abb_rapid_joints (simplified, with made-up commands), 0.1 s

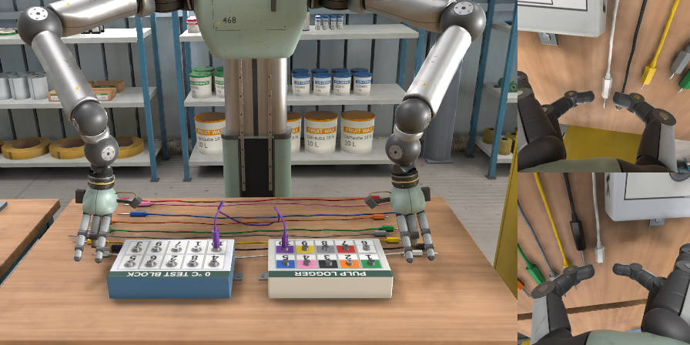R joints 76 52 -118 95 -51 -21 128, 473 -359 40, 10 -11 -99, 99 5 10, 24, tips 0 -22 129, 23 103 129, 0 20 130, -23 103 129. L joints 74 55 -115 94 -53 -21 128, 468 380 39, 9 13 -99, -100 0 -9, 24, tips 0 22 129, 23 -103 129, 0 -20 130, -23 -102 129. Torso joints 881. Base. Camera 1563 67 671, -92 -3 -38, -3 100 -2
T_ROB_R: MoveAbsJ [75.9,52.3,-117.8,95.4,-51.4,-20.8,128.3], v10, fine, tool0;
T_ROB_R: g_MoveTo 24.1;
T_ROB_R: Set_thumb [0.0,-21.9,128.9];
T_ROB_R: Set_index [23.0,102.5,129.1];
T_ROB_R: Set_middle [0.0,19.9,130.4];
T_ROB_R: Set_ring [-23.0,102.5,129.1];
T_ROB_L: MoveAbsJ [73.6,54.7,-114.7,94.5,-52.8,-21.4,128.2], v10, fine, tool0;
T_ROB_L: g_MoveTo 24.5;
T_ROB_L: Set_thumb [0.0,21.8,128.9];
T_ROB_L: Set_index [23.0,-102.8,128.9];
T_ROB_L: Set_middle [0.0,-20.4,130.1];
T_ROB_L: Set_ring [-23.0,-102.3,129.2];
Set_torso [881.1];
Set_base [0.0,0.0,0.0];

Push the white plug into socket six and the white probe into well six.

T_ROB_R: MoveAbsJ [74.5,51.1,-117.4,93.6,-50.9,-20.8,129.6], v80, fine, tool0;
T_ROB_R: g_MoveTo 24.2;
T_ROB_R: Set_thumb [0.0,-21.4,129.0];
T_ROB_R: Set_index [23.0,103.1,128.5];
T_ROB_R: Set_middle [0.0,20.7,130.3];
T_ROB_R: Set_ring [-23.0,103.1,128.5];
T_ROB_L: MoveAbsJ [72.4,53.6,-114.7,92.7,-51.7,-21.3,127.7], v80, fine, tool0;
T_ROB_L: g_MoveTo 24.7;
T_ROB_L: Set_thumb [0.0,22.4,128.5];
T_ROB_L: Set_index [23.0,-103.2,128.5];
T_ROB_L: Set_middle [0.0,-20.5,130.0];
T_ROB_L: Set_ring [-23.0,-102.2,129.1];
Set_base [0.1,0.0,0.0];
